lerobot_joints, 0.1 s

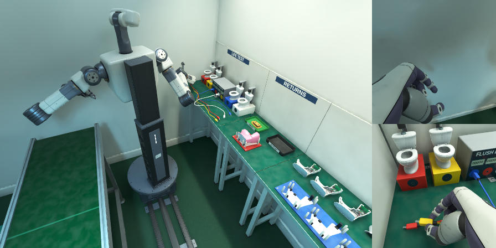R joints -36 13 44 127 -8 -81 118, 213 -613 61, 52 -35 -78, -64 -76 -9, 2, tips 15 34 124, 16 57 125, 7 45 63, -10 43 56, -22 42 51. L joints -9 69 -12 131 67 -39 40, 400 202 125, -10 -56 -82, -98 17 0, 12, tips 15 -28 124, 15 -65 125, 6 -44 74, -10 -40 66, -22 -39 59. Torso joints 724. Base. Camera -1088 403 894, 63 -46 -63, -60 -80 -2
{"right_j1.pos": -35.9, "right_j2.pos": 13.5, "right_j3.pos": 44.2, "right_j4.pos": 127.2, "right_j5.pos": -7.7, "right_j6.pos": -81.4, "right_j7.pos": 118.5, "right_grip.pos": 2, "right_thumb_x.pos": 15.1, "right_thumb_y.pos": 34.0, "right_thumb_z.pos": 123.8, "right_index_x.pos": 16.1, "right_index_y.pos": 56.6, "right_index_z.pos": 125.4, "right_middle_x.pos": 6.7, "right_middle_y.pos": 44.9, "right_middle_z.pos": 62.7, "right_ring_x.pos": -9.9, "right_ring_y.pos": 42.8, "right_ring_z.pos": 55.9, "right_little_x.pos": -21.8, "right_little_y.pos": 41.8, "right_little_z.pos": 50.7, "left_j1.pos": -9.5, "left_j2.pos": 69.3, "left_j3.pos": -11.9, "left_j4.pos": 130.7, "left_j5.pos": 67.2, "left_j6.pos": -39.1, "left_j7.pos": 40.5, "left_grip.pos": 12, "left_thumb_x.pos": 14.8, "left_thumb_y.pos": -28.0, "left_thumb_z.pos": 124.4, "left_index_x.pos": 15.2, "left_index_y.pos": -65.2, "left_index_z.pos": 125.4, "left_middle_x.pos": 6.2, "left_middle_y.pos": -43.8, "left_middle_z.pos": 74.5, "left_ring_x.pos": -9.7, "left_ring_y.pos": -40.3, "left_ring_z.pos": 66.1, "left_little_x.pos": -21.6, "left_little_y.pos": -38.9, "left_little_z.pos": 59.4, "t1.pos": 723.8, "forward.pos": 0.0, "left.pos": 0.0, "turn_left.pos": 0.0}

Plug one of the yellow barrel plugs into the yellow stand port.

{"right_j1.pos": -29.6, "right_j2.pos": 12.6, "right_j3.pos": 46.1, "right_j4.pos": 125.9, "right_j5.pos": -12.2, "right_j6.pos": -92.3, "right_j7.pos": 124.6, "right_grip.pos": 0, "right_thumb_x.pos": 17.1, "right_thumb_y.pos": 56.1, "right_thumb_z.pos": 115.8, "right_index_x.pos": 20.2, "right_index_y.pos": 33.6, "right_index_z.pos": 115.5, "right_middle_x.pos": 6.7, "right_middle_y.pos": 44.6, "right_middle_z.pos": 62.9, "right_ring_x.pos": -10.2, "right_ring_y.pos": 42.4, "right_ring_z.pos": 56.1, "right_little_x.pos": -21.3, "right_little_y.pos": 41.6, "right_little_z.pos": 50.9, "left_j1.pos": -9.5, "left_j2.pos": 69.3, "left_j3.pos": -11.8, "left_j4.pos": 130.7, "left_j5.pos": 67.2, "left_j6.pos": -39.1, "left_j7.pos": 40.5, "left_grip.pos": 12, "left_thumb_x.pos": 14.8, "left_thumb_y.pos": -28.0, "left_thumb_z.pos": 124.4, "left_index_x.pos": 14.4, "left_index_y.pos": -66.2, "left_index_z.pos": 125.1, "left_middle_x.pos": 6.1, "left_middle_y.pos": -43.7, "left_middle_z.pos": 74.6, "left_ring_x.pos": -9.7, "left_ring_y.pos": -40.5, "left_ring_z.pos": 66.6, "left_little_x.pos": -21.0, "left_little_y.pos": -39.0, "left_little_z.pos": 59.7, "t1.pos": 723.6, "forward.pos": -0.2, "left.pos": 0.1, "turn_left.pos": 0.0}
